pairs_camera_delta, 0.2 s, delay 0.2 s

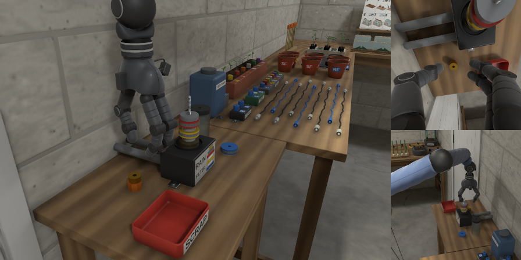R -111 21 623, -1 91 42, 76 28 -59, 57, tips 0 -40 177, 15 39 178, -15 39 178. Camera 398, 2 -91 -42

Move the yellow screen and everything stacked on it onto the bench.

position x=+59 y=-84 z=-2 rotation rx=-0.9 ry=+32.4 rz=+15.4 grip=+1 thumb thumb_x=+0 thumb_y=+0 thumb_z=+0 index index_x=+0 index_y=+0 index_z=+0 middle middle_x=+0 middle_y=+0 middle_z=+0
